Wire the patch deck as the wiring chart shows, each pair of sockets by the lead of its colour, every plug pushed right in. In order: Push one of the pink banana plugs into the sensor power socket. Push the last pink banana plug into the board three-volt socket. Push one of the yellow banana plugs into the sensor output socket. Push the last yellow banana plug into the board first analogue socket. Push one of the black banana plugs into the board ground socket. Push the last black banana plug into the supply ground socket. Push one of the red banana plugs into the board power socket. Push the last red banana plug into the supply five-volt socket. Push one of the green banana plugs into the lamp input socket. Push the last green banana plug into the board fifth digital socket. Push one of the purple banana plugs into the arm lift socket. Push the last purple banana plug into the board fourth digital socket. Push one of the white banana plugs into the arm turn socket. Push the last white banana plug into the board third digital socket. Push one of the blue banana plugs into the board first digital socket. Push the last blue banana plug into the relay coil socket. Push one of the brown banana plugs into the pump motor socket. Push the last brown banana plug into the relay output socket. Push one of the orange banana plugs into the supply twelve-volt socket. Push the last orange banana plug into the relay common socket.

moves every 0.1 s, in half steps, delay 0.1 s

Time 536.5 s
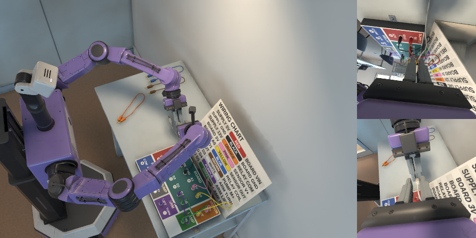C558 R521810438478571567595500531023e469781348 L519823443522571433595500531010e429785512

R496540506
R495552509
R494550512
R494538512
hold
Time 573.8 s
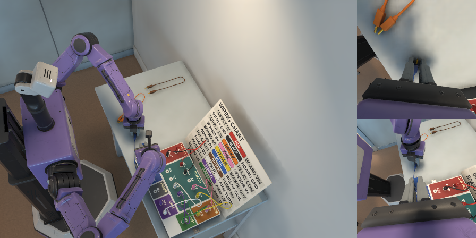C558 R480820416478570568595500531011e445792310 L467860454500600501600500497016e416763505

hold
L500498500
R502500499499500498500 L500482500
R504500498500496496500 L500460500497500499500
R513498494505484482500 L504418500492496497500
R523498492510468469500 L510378498485492496500e452478538
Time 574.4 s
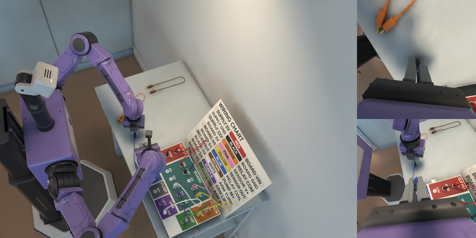C558 R480820416478571567595499532011e445792310 L468857453500600500600500497010e415763505

R536498487516448450500 L524340495470486492500
R547500482519434438500 L535324495455480488500
R555502476514422427500 L546332494439474487500
R558504473505416422500e526492523 L550356494430470487500
R561508469484410419500e534472539 L555398494424468489500
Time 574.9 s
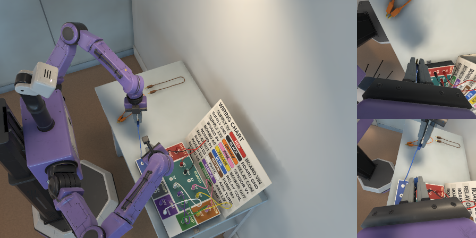C558 R488820413478572566568463563011e448793311 L473827452508597475599494509010e404759516

R562512467463406418500 L556436498423470492500
R564516461444404423500 L555468500431474495500
R564522459430406431500 L555482503443480496500
R559538461427420448500 L551492505461486496500
R552558464432440464500e536464571 L545496505
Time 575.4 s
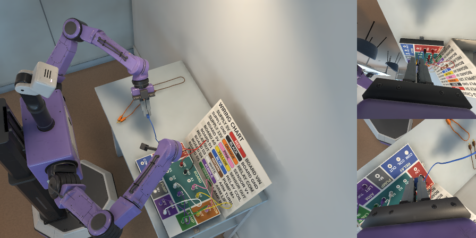C558 R501823405490596525488474596011e456782325 L485816452521574436595499530010e402771532

R538580473449464476500e531490547 L536498505
R525594482467484487500e527512525 L524500504
R511590490483494492500e519522507
R503576496e515524499
R499550498
